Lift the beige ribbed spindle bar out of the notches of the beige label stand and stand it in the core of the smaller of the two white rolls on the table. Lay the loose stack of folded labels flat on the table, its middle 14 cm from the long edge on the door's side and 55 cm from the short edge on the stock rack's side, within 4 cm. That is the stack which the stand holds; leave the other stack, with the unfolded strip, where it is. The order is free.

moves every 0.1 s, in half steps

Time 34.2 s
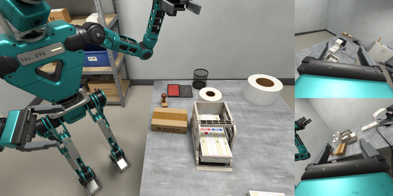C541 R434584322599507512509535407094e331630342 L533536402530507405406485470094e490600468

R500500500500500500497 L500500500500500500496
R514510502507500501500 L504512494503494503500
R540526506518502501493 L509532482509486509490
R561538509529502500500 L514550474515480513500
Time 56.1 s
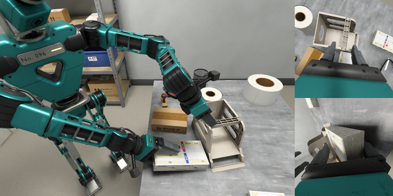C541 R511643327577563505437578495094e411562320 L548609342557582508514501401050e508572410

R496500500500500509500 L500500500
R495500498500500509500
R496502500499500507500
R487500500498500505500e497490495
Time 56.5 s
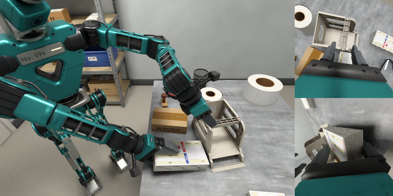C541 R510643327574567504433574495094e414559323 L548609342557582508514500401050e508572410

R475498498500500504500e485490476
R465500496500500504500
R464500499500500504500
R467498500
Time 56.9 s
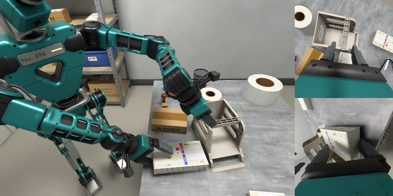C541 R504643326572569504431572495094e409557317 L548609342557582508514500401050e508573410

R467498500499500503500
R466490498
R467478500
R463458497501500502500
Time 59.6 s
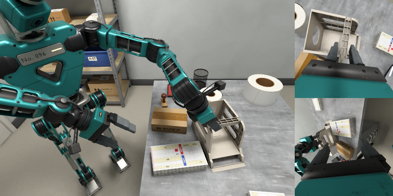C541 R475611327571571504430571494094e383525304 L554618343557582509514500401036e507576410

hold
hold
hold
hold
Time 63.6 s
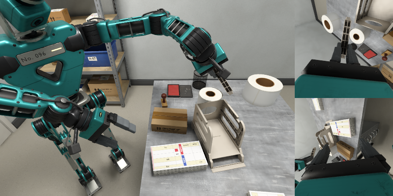C541 R475611327571571504430571494094e383525304 L562587378555573540419558506020e512552427

L506510522523526507500
L506510523523524507500
L506512523524524509500
L506514522524524509500
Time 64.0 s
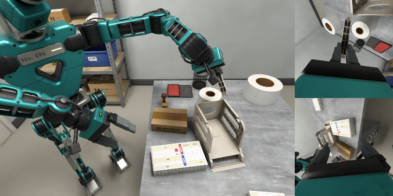C541 R475611327571571504430571494094e383525304 L564589383559569542419549532020e512553431

L506514522523524507500
L506514522523524507500
L507514521524524509500
L507516521524524509500
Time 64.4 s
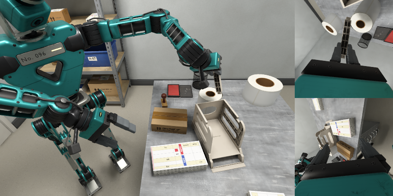C541 R475611327571571504430571494094e383525304 L565593388563565543425537555020e512553435

L506516522523526507500
L506516522523526507500
L507514521524524509500
L507514521524524509500
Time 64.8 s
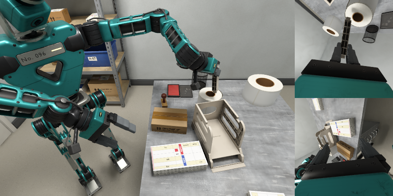C541 R475611327571571504430571494094e383525304 L567596393567561542435520574020e512554440

L507514519523524507500
L505514520523524507500
L506514517521522508500
L504512514516516506500
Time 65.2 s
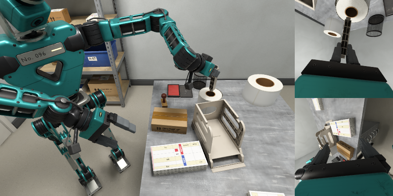C541 R475611327571571504430571494094e383525304 L568599397571558540449504586020e512555445

L502508510511510504500
L501504506505506502500
L501500502
hold
hold
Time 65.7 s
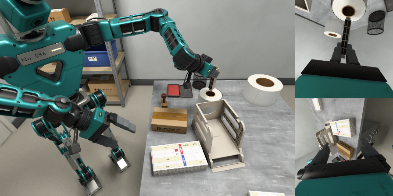C541 R475611327571571504430571494094e383525304 L568600398572558539452500588020e511555447

L501510497
L501520497
L502526499
L500528500
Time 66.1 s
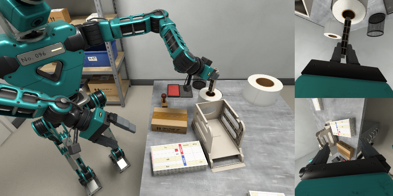C541 R475611327571571504430571494094e383525304 L568604398572558539452500588020e512556446

L500532500
L500534500
L500544500
L500552500
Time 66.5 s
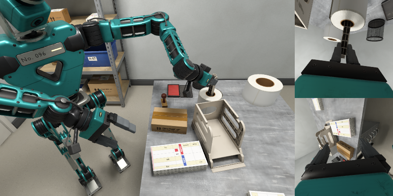C541 R475611327571571504430571494094e383525304 L568612398572558539452500588020e512559444

L500556500
L500554500
L500546500
L497534499
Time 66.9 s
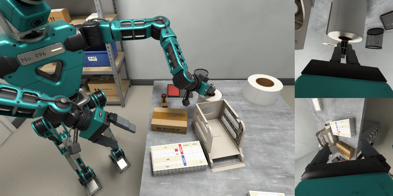C541 R475611327571571504430571494094e383525304 L568623398572557539452500588020e512563442

L497518499
L500506500
hold
hold
L500500500500500500526
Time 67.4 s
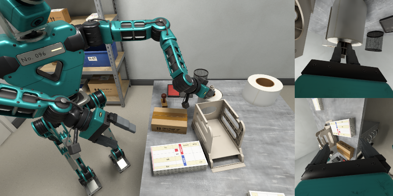C541 R475611327571571504430571494094e383525304 L568626398572558539452500588020e512564441

hold
hold
hold
hold
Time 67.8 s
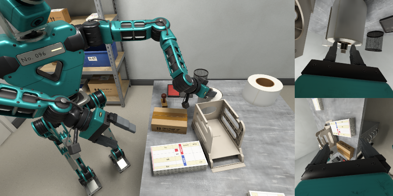C541 R475611327571571504430571494094e383525304 L568626398572558539452500588045e512564441

hold
L497496499
L482478491e501488497
L466456483e502478495
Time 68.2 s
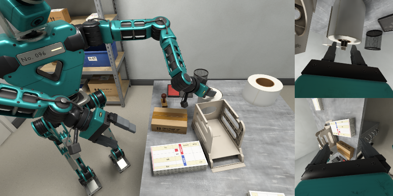C541 R475611327571571504430571494094e383525304 L566623396572558539452500588046e512562441

L459438479
L462426480
L470416483
L476414487
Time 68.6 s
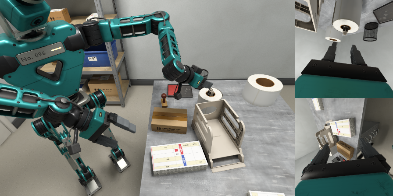C541 R475611327571571504430571494094e383525304 L558605392572558539452500588046e512557442

L482432491
L488454492
L496478495
L499494498
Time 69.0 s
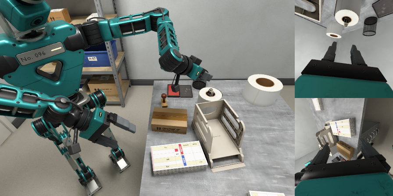C541 R475611327571571504430571494094e383525304 L556597391572558539452500588046e512553442

hold
hold
hold
hold
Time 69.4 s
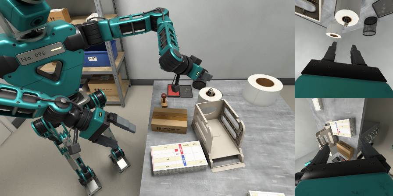C541 R475611327571571504430571494094e383525304 L556597391572558539452500588046e512553442

hold
hold
hold
hold
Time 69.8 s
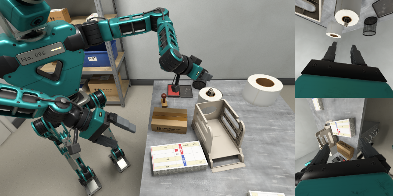C541 R475611327571571504430571494094e383525304 L556597391572558539452500588046e512553442

done
